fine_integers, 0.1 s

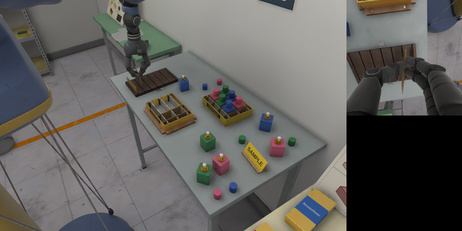R 651 176 106, -5 3 -100, -89 44 6, 0, tips 0 -9 176, 15 10 177, -15 10 178. Base. Camera 39 -762 748, 50 58 -65, 71 -70 -8
65062,17601,10606,16389,-26428,-854,0,0,-910,17617,1517,1001,17740,-1517,988,17777,0,0,0

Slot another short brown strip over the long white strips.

64520,15547,12570,14194,-27674,-973,0,0,913,16713,1517,-339,17138,-1517,-434,17146,-1,5,0
